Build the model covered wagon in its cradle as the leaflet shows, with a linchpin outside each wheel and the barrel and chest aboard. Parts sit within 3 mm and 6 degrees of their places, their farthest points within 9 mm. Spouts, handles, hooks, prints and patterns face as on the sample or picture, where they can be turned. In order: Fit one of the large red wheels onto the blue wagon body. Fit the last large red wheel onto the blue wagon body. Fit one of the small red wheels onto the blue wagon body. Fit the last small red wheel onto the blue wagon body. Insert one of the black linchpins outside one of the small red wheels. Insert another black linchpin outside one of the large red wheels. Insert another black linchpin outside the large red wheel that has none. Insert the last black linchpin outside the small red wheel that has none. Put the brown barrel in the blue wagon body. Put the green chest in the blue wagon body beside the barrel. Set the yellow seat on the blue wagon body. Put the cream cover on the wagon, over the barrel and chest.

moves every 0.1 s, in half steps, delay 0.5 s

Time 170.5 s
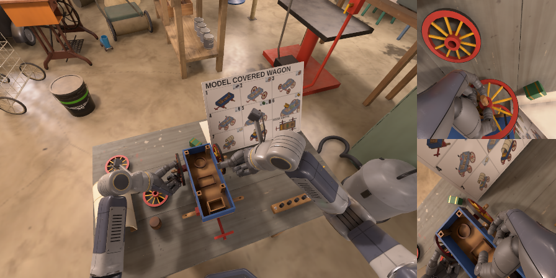C554 R512637327418558496546569556020t517523606i517572608m506543575r490541566l479539560e595638289 L478661335575511566492404526009t517470606i519437608m506455563r490457556l478458551e443649234

Lt500507502i499495500m500501506r500503503
Lt499505500i498497500r500501505l501502505
Lm500500506r500501504l501501504
Lt500501499m500500506l501502503
L496498496t500500499i499500500r500499504l500501504
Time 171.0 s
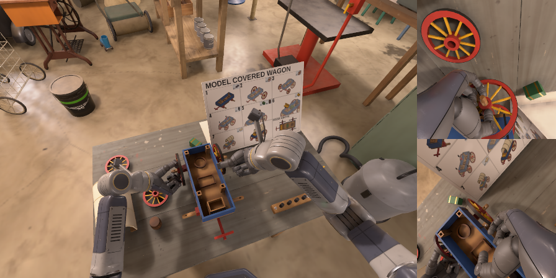C554 R512637327419558496546569556020t517523606i517572608m506543575r490541566l479539560e595638289 L478661336575512566492404526016t517475607i519432608m506455563r490458556l478459551e443649234

L480494492m500500503r500500505l500500504
L465492487t500498499i500502499m500500501r500500503
L455490483t500499500i500501500r500500502
L460490483t500499500i500502500
L479494490i500499501
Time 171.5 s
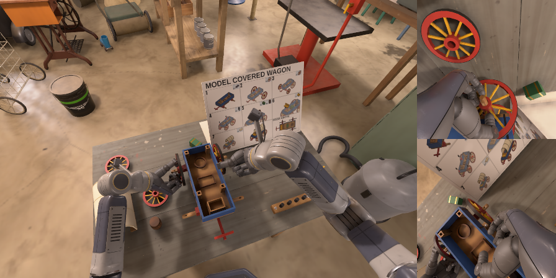C554 R512637327418558496546569556020t517523606i517572608m506543575r490541566l479539560e595638289 L478661335575512565493404526022t517479606i517429608m506456573r490460562l479462557e443649234

Li500499500
hold
hold
R482486490506496494500 L503484500506506506500i500499500
R459474482513494487500 L500470500510512513500
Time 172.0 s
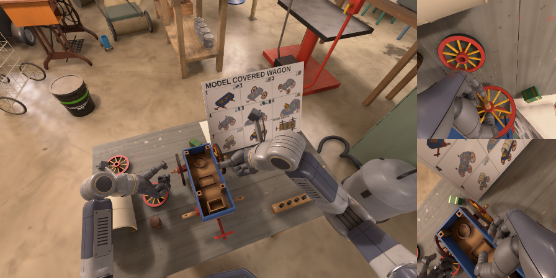C554 R512637327419558496546569556020t517523606i517572608m506543575r490541566l479539560e595638289 L468659332575512565493404526020t516478606i517430608m506456574r490459566l479461560e441648232

R442460473516492482500 L499462501514518517500
R432448469520488477500 L499458501516522521500
R424450466521486476500e418422542 L497454500517524523500e469468520
R418460466521488476500e412424528 L493456501517524523500e467466518
R415482469521488476500e409438511 L486460506518524521500e472466520
R414508473521486476500e417456496 L479466507518524521500
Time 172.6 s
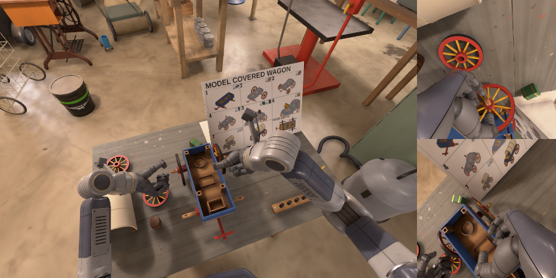C554 R506633324423563497549562561020t517523606i517572608m506543575r490541566l479539560e588631295 L468655332578513561500402521020t516478606i517429607m506456574r490459566l479461560e438645234

R422534482521486476500e428470487 L470476510517524523500
R429554489523488477500e439482482 L466488511517524523500
R441568494523488477500 L463498511518522521500
R451576499521488476500 L462504510518522521500
R456586501517490480500 L462506510517522523500
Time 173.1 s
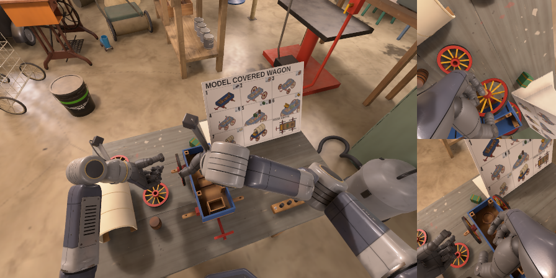C554 R484625316440580503552536578020t517523606i517572608m506543575r490541566l479539560e564613300 L466644333587522545524403502020t516478606i517429608m506456574r490459566l479461560e430636239

R459592504514492486500 L466510511517524523500
R466594508508494492500e472520472 L466512511518524524500
R473590510e476520473 L467514510518522524500
R480576508e480520475 L466512508517522523500
R486560506 L466514508517524523500
